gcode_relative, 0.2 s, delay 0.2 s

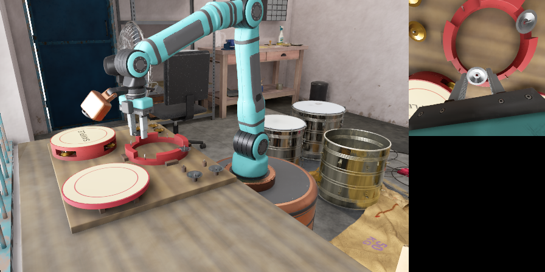R 658 149 89, 0 0 -100, -39 92 1, 42. Camera 931 1053 424, -47 -81 -35, -87 50 0

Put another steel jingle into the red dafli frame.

G91 G1 X2.0 Y-5.6 Z-7.5 A0.0 B0.0 C0.0 S39.5
